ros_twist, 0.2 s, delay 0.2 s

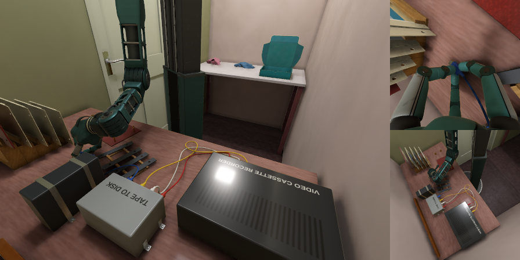R 375 112 27, 44 -38 -81, -34 77 -54, 11, tips 0 -7 147, 15 9 151, -14 8 151. Base. Camera 281 776 438, -45 -73 -52, -86 52 1

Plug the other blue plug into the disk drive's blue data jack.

twist: {linear: {x: -0.009, y: 0.014, z: 0.034}, angular: {x: 0.94, y: -0.20, z: -0.42}}
gripper: {position: 0.000}
thumb: {thumb_x: 0.000, thumb_y: 0.000, thumb_z: 0.000}
index: {index_x: 0.000, index_y: 0.000, index_z: 0.000}
middle: {middle_x: 0.000, middle_y: 0.000, middle_z: 0.000}
cmd_vel: {linear: {x: 0.000, y: 0.000}, angular: {z: 0.00}}
